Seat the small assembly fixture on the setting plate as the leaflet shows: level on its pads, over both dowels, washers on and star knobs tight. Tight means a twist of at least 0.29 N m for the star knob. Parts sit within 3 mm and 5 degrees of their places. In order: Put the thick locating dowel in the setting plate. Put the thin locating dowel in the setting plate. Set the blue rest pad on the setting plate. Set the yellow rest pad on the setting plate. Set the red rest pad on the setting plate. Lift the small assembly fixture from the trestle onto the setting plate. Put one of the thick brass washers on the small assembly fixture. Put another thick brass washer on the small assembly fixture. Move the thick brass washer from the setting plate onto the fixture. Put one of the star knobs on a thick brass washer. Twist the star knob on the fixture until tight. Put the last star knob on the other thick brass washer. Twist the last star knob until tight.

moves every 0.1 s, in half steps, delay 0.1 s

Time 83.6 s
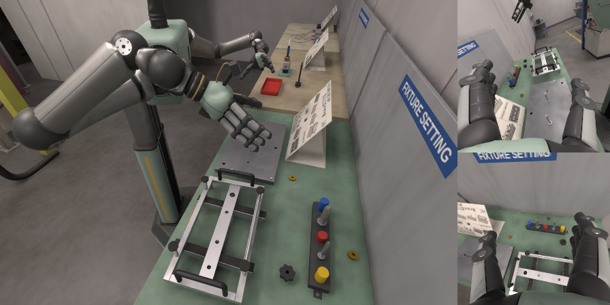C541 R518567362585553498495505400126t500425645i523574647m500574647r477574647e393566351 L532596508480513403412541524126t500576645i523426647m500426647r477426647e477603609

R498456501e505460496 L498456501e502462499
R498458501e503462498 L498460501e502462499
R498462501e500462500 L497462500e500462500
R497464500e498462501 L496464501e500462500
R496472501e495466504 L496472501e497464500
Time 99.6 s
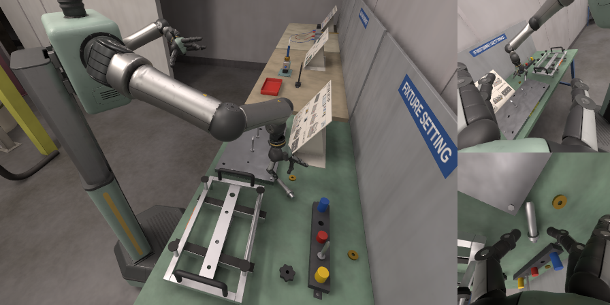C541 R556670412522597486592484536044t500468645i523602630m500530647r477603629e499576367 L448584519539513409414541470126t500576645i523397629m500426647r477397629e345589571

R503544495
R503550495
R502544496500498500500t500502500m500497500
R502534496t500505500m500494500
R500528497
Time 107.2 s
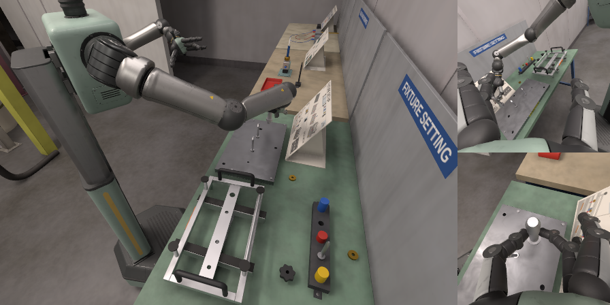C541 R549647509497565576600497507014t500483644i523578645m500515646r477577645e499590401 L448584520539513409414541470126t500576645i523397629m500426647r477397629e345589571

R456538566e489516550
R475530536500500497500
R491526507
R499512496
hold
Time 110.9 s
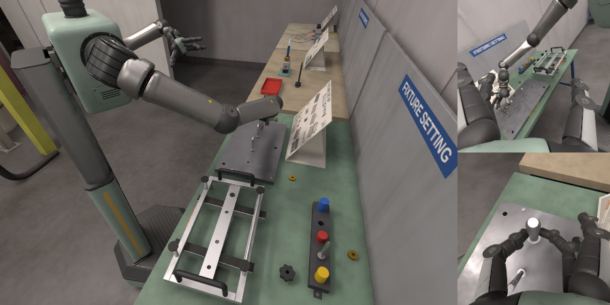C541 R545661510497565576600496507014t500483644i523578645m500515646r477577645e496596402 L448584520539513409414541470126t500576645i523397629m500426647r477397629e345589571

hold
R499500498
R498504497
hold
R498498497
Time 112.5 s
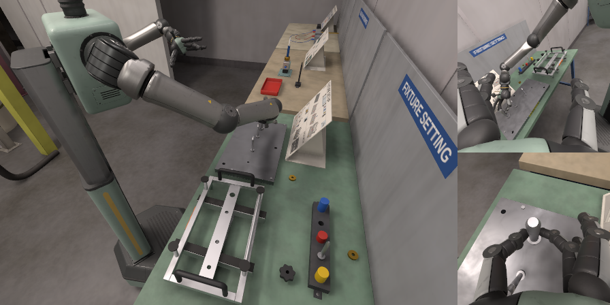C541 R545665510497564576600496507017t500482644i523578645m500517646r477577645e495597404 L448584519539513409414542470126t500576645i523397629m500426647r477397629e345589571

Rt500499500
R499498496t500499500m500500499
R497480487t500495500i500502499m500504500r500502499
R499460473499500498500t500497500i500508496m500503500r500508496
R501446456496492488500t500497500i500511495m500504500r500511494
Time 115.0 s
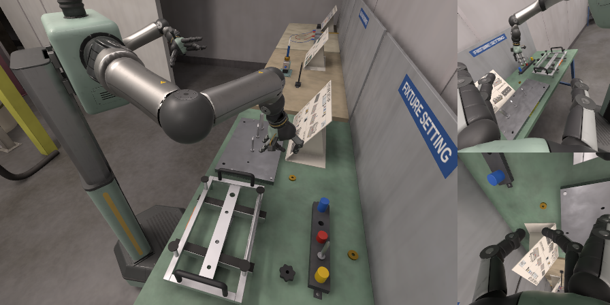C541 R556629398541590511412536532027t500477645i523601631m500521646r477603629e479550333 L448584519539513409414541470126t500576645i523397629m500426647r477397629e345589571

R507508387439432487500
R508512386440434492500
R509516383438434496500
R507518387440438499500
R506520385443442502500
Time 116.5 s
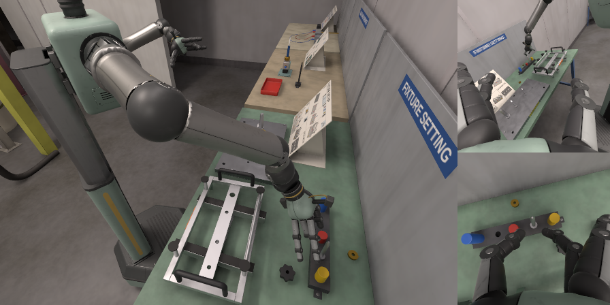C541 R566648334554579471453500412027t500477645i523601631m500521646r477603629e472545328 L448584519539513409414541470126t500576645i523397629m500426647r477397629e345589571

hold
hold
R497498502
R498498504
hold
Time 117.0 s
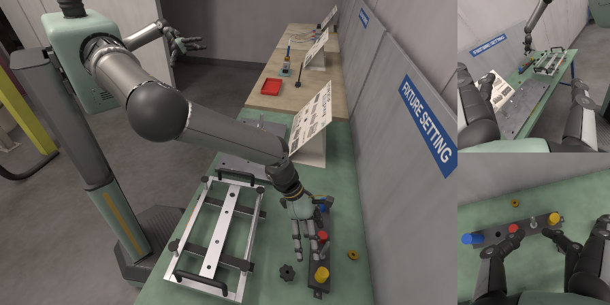C541 R566648334554579471453500412027t500477645i523601631m500521646r477603629e472545328 L448584519539513409414541470126t500576645i523397629m500426647r477397629e345589571

R496496501
hold
hold
R509520495
R520544489
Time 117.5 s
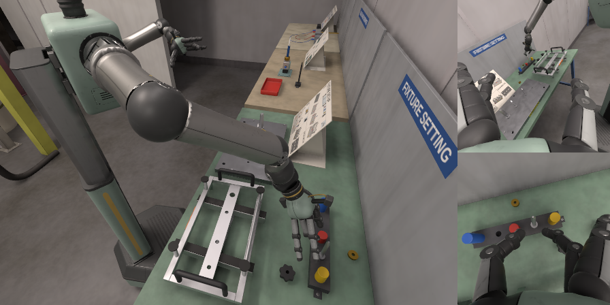C541 R566648334554579471453500412027t500477645i523601631m500521646r477603629e473546329 L448584519539513409414541470126t500576645i523397629m500426647r477397629e345589571

R524554486
R524550486t500502500i500502498m500500501
R521538488t500506500m500496501
R515524490t500509500m500492501
R506512495t500506500m500489500
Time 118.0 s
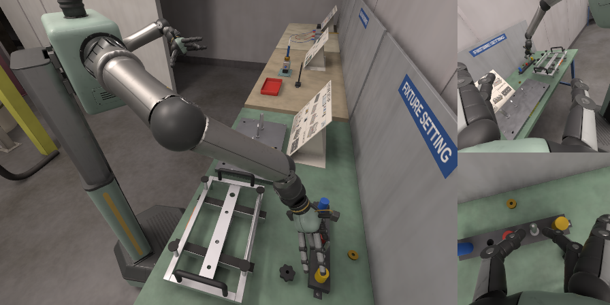C541 R573662331554579471453500412023t500479645i523600631m500520647r477603629e479556333 L448584519539513409414541470126t500576645i523397629m500426647r477397629e345589571

Rt500506500m500494500
Rt500502500m500497499
Rt500507498i500501499m500490496r500498502
Rt500512495i500498501m500481491r500494505
Rt500516492i500495504m500477488
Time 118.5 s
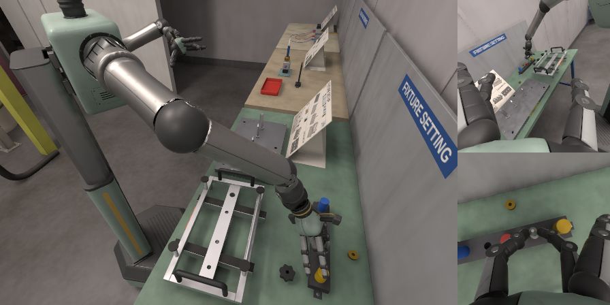C541 R574663330554579471453500412008t500486645i523599632m500511646r477602630e479556334 L448584519539513409414541470126t500576645i523397629m500426647r477397629e345589571

R497496500t500515493i500494505m500479489r500494505
R497494500i500495503m500480490r500494505
R497482500t500515494i500497502m500478490r500494505
R497472500i500498502m500478489r500493505
R497466500i500494503
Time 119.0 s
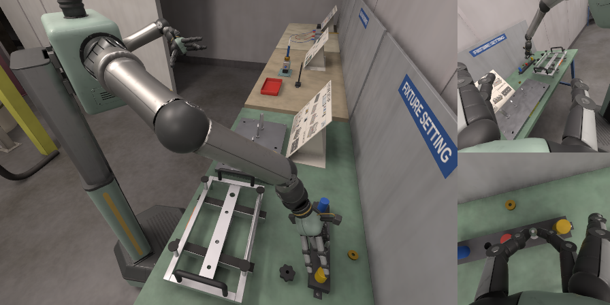C541 R574661330554579471453500412006t500487644i523590639m500511646r477593637e478555333 L448584519539513409414541470126t500576645i523397629m500426647r477397629e345589571

R497466502t500514494i500496502m500478489
R496464501t500513494i500499500m500480490r500497502
R496464501t500512495m500481491r500497502
R497476500
Rt500511495m500482492
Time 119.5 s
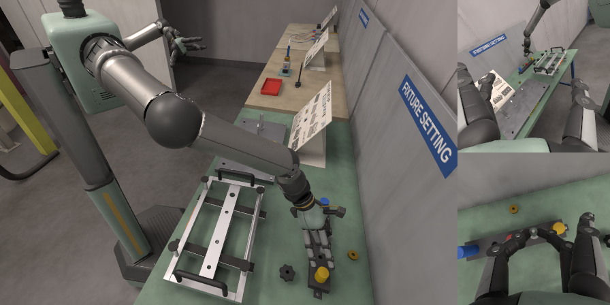C541 R574653330554579471453500412006t500487645i523583644m500511646r477587641e476550331 L448584519539513409414541470126t500576645i523397629m500426647r477397629e345589571

hold
Rm500483492
R497496505
R489490522500498500500t500510496m500484493
R480486542500494500500
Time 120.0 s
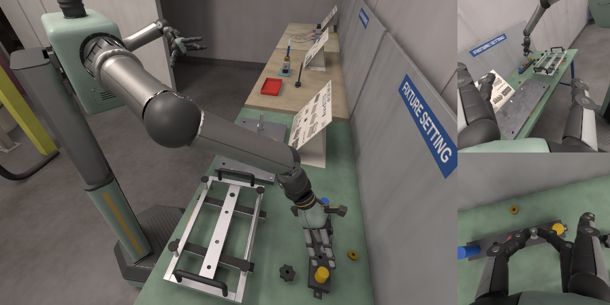C541 R574652331554579471453500412006t500487645i523583644m500511646r477586642e476550331 L448584519539513409414541470126t500576645i523397629m500426647r477397629e345589571

R471480567500490500500
R463474586500486503500
R459474597500484503500
R458478601500482503500
R457482603501480504500m500485493
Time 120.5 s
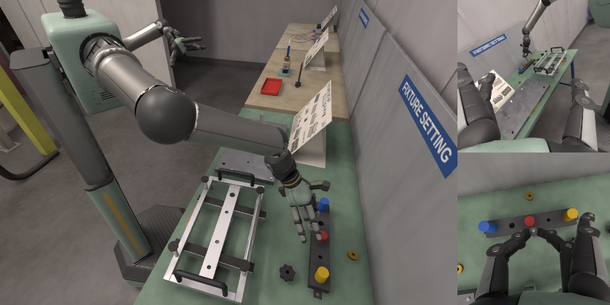C541 R564647356556580479466499406006t500487645i523583644m500511646r477586642e474547330 L448584519539513409414541470126t500576645i523397629m500426647r477397629e345589571

R457484603501478504500
R456486602500478503500
R456488605501476502500
R456490605501476502500
R459492602500476500500
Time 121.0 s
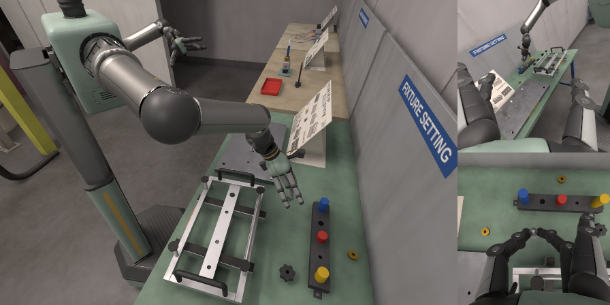C541 R553644384557581491487498401006t500487645i523583644m500511646r477586642e477550332 L448584519539513409414541470126t500576645i523397629m500426647r477397629e345589571

R457496606500476500500
R456498605498476501500
R456500602500476500500
R457504603500478500500e538542541
R458508601499478498500e540542550
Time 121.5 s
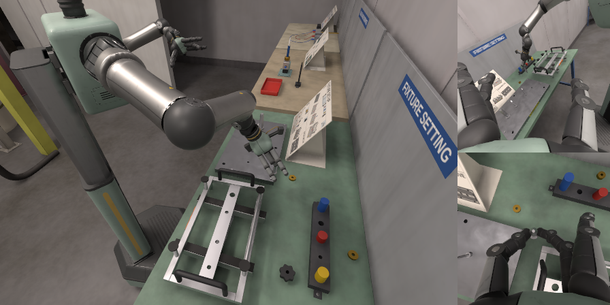C541 R542644410558581503508498400006t500487645i523583644m500511646r477586642e485560340 L448584519539513409414541470126t500576645i523397629m500426647r477397629e345589571

R459510602500478497500
R456516599502482499500
R458516598500484497500
R462518590499486498500
R469522573499488498500
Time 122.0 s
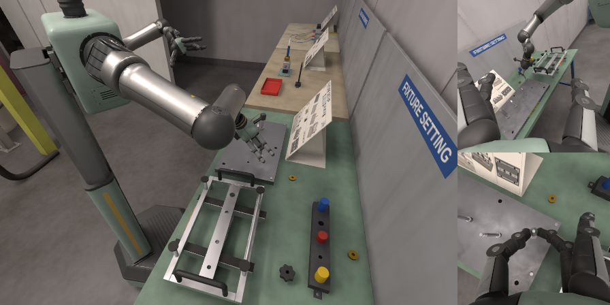C541 R531648438558580513526497403006t500487645i523583644m500511646r477586642e494574357 L448584519539513409414541470126t500576645i523397629m500426647r477397629e345589571

R480524542
R490522513
R496512498
hold
hold
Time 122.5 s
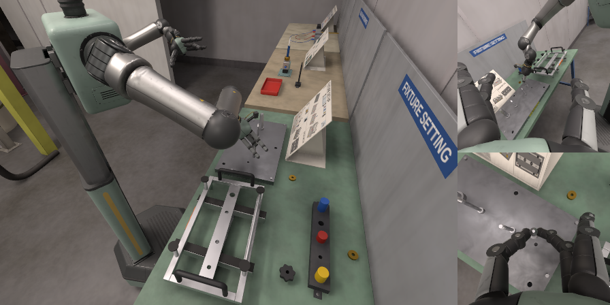C541 R528654446558580515529497404006t500487645i523583644m500511646r477586642e495578361 L448584519539513409414541470126t500576645i523397629m500426647r477397629e345589571

hold
R489502496
R477506490
R472506487
R474506487500498500500
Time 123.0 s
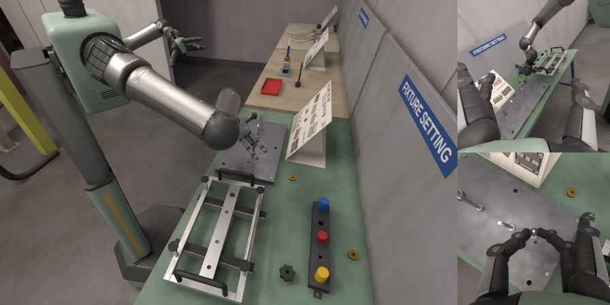C541 R524655445558580515529497404006t500487645i523583644m500511646r477586642e494578360 L448584520539513409414541470126t500576645i523397629m500426647r477397629e345589571

R480504491
R485502494
hold
R496500498
hold
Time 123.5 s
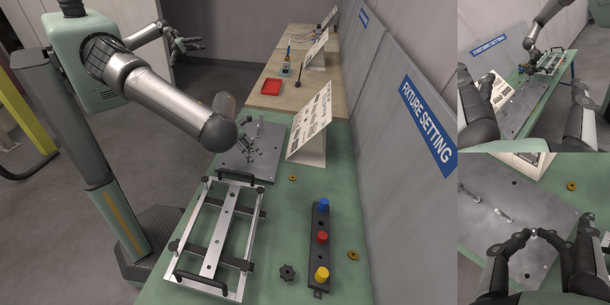C541 R521656443557580516530497405006t500487645i523583644m500511646r477586642e494578359 L448584520539513409414541470126t500576645i523397629m500426647r477397629e345589571

hold
hold
hold
hold
R499496498
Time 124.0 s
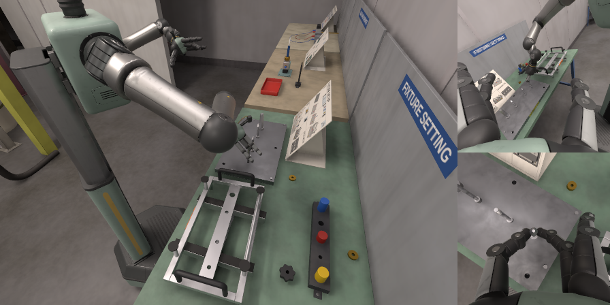C541 R521656443557580516530497405006t500487645i523583644m500511646r477586642e494578358 L448584519539513409414541470126t500576645i523397629m500426647r477397629e345589571

hold
hold
hold
R499504498
R499512498
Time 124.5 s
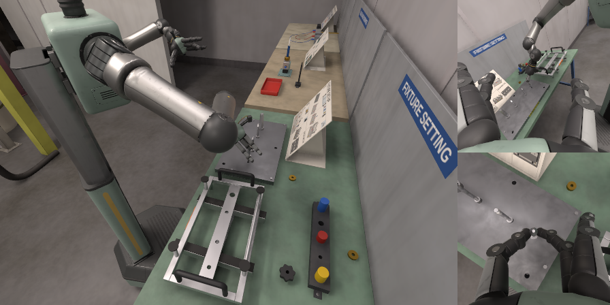C541 R521656443557580516530497405006t500487645i523583644m500511646r477586642e493578358 L448584519539513409414541470126t500576645i523397629m500426647r477397629e345589571

R498516497
R498514497
R498508497
hold
hold
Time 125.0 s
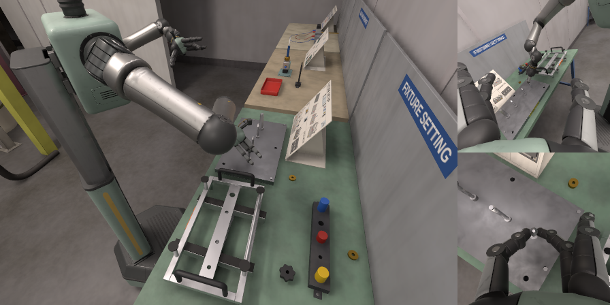C541 R521660443557580516530497405006t500487645i523583644m500511646r477586642e493579357 L448584519539513409414541470126t500576645i523397629m500426647r477397629e345589571

hold
R497510500t500505498i500503498m500492497
R497520500t500501500i500501500m500499500
R497514500t500499500m500501500
Rt500499500
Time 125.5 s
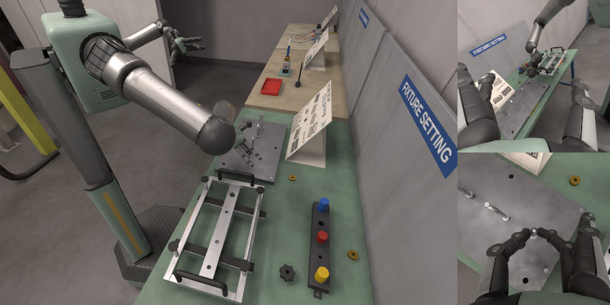C541 R521663443557580516530497405009t500486645i523583644m500513647r477586642e492579357 L448584519539513409414541470126t500576645i523397629m500426647r477397629e345589571

R499500498m500500499
R497496500t500498500m500501500r500501499
R489480496t500495500i500504497m500505500r500504497
R482460494t500497500i500508495m500502500r500507495
R489442493502502499500t500496500i500511493m500504500r500509494
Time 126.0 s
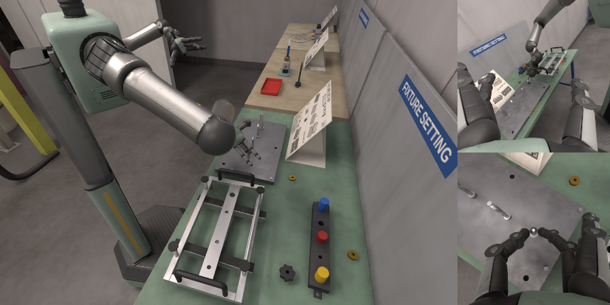C541 R519659442557580516530497405016t500482645i523587641m500516647r477589640e493579357 L448584519539513409414541470126t500576645i523397629m500426647r477397629e345589571

R508430494503504500500t500494500i500511492m500506500r500510493
R542420495503506500500t500491500i500509492m500509500r500509493
R569418496502508499500t500489500i500507494m500511500r500506495
R580418498502508499500t500488500i500507494m500511500r500504496
R583420498503508498500
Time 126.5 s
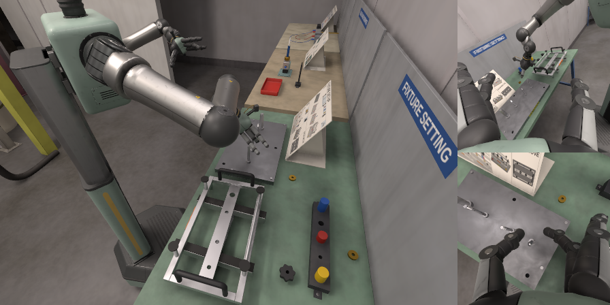C541 R534636441559579515525500403041t500470645i523597634m500529647r477600631e496571358 L448584520539513409414541470126t500576645i523397629m500426647r477397629e345589571

R585422491505510496500i500506495r500502498
R587430481504510499500r500504496
R589450467503510500500r500504496
R595470452501512502500i500502498
R589494439499512506500
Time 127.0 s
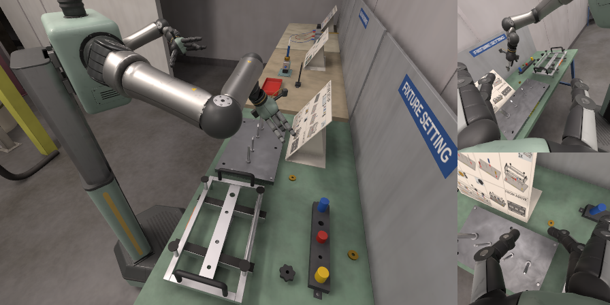C541 R557623435560579511516502401048t500466645i523602630m500532647r477599632e496565355 L448584519539513409414541470126t500576645i523397629m500426647r477397629e345589571

R585510427500510510500i500501499
R576524419498510514500i500503498
R567528413497510515500r500504496
R554530411498510517500i500501498
R542532402497512518500
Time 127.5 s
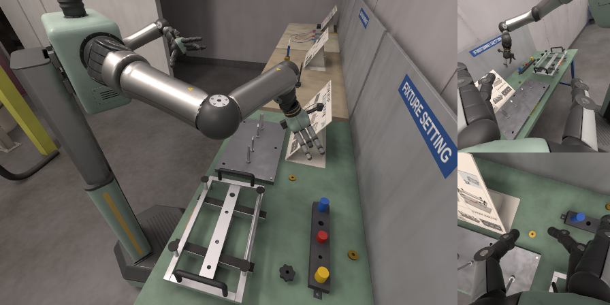C541 R579631409548588504505502400048t500466645i523602629m500532647r477598633e494563353 L448584519539513409414541470126t500576645i523397629m500426647r477397629e345589571

R526532395497510518500r500504496
R515532393498510520500i500500501
R506532393498510517500i500501500
R502534396498508514500r500504496
R504546422499506508500
